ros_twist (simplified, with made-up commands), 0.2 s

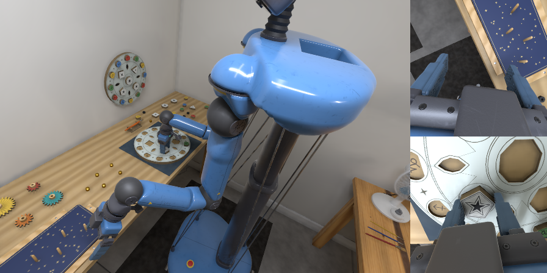R 432 -141 38, 0 0 -100, -1 -100 0, 49. L 356 487 187, 36 38 -85, 72 -70 0, 94. Base. Camera 27 706 880, 17 -78 -61, -94 -32 15

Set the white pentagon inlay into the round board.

right_twist: {linear: {x: 0.001, y: 0.001, z: -0.017}, angular: {x: 0.00, y: 0.00, z: 0.00}}
right_gripper: {position: 0.036}
left_twist: {linear: {x: 0.000, y: 0.000, z: 0.000}, angular: {x: 0.00, y: 0.00, z: 0.00}}
left_gripper: {position: 0.094}
cmd_vel: {linear: {x: 0.000, y: 0.000}, angular: {z: 0.00}}
